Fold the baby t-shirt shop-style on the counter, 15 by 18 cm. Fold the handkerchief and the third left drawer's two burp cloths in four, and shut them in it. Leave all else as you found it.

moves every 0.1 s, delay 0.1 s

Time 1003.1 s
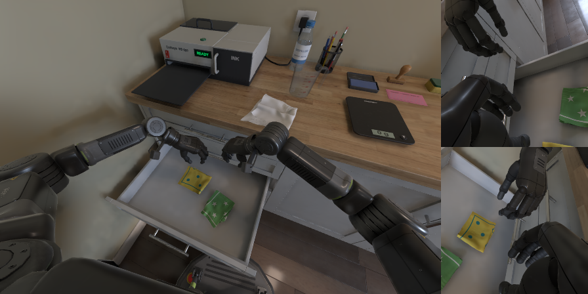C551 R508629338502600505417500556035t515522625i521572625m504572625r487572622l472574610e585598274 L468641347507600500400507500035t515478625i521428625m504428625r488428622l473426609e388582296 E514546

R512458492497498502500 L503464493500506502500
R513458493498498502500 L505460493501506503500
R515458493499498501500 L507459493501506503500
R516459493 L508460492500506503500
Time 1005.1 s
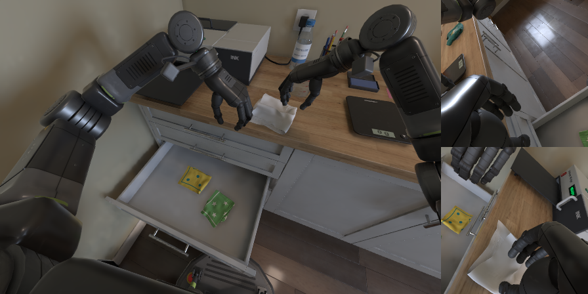C551 R553576356502600505413499550035t515522625i521572625m504572625r487572622l472574610e598565282 L505577335500600502410499543035t515478625i521428625m504428625r488428622l473426609e419559322 E514546

R520513534 L539492505502504499500
R517517531 L538493506502504499500
R512523524 L538495507501505499500
R508526516 L539497509502504499500e541489504
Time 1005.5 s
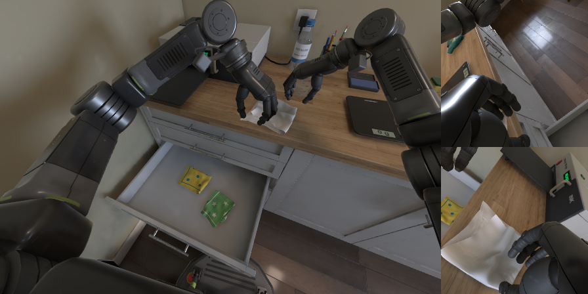C551 R560583369502600504413499550035t515522625i521572625m504572625r487572622l472574610e591563286 L521574338501600503412499548035t515478625i521428625m504428625r488428622l473426609e435556325 E514546

R505524508 L538500511502503499500
R502518503 L536502513501501499500
R500510500 L535507514
L533510516
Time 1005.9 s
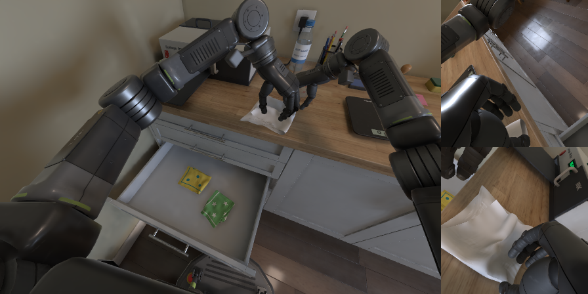C551 R561592372502600505414499550035t515522625i521572625m504572625r487572622l472574610e590566287 L536576343502600504414500550035t515478625i521428625m504428625r488428622l473426609e451554325 E514546

R499498499 L531515517
L526520516
L519525512
L511527509
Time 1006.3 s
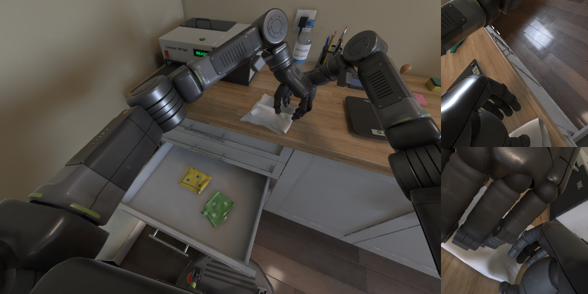C551 R561592372502600505414499550035t515522625i521572625m504572625r487572622l472574610e590566287 L547584350502600504414500550035t515478625i521428625m504428625r488428622l473426609e465554322 E514546

L505523505
L502516503
L500508500
L499502499
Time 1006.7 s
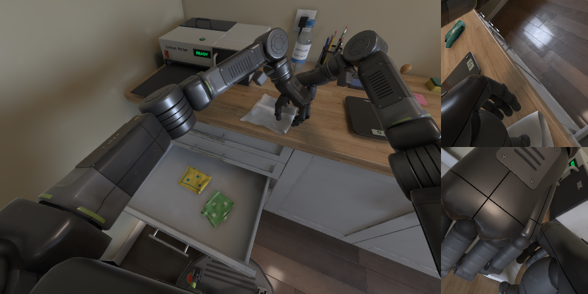C551 R561592372502600505414499550035t515522625i521572625m504572625r487572622l472574610e590566287 L549592352502600504414500550035t515478625i521428625m504428625r488428622l473426609e467558321 E514546

hold
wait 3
R498499499
R497499499 L498498499
hold
